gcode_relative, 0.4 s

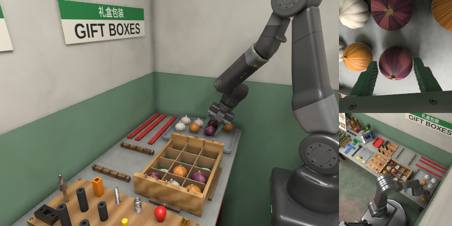R 442 -228 40, 42 2 -91, -91 -1 -42, 53. Base. Camera 291 637 499, 35 -85 -40, -92 -38 0

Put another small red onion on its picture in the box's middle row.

G91 G1 X0.1 Y0.7 Z-0.6 A-0.4 B0.1 C-0.1 S44.5
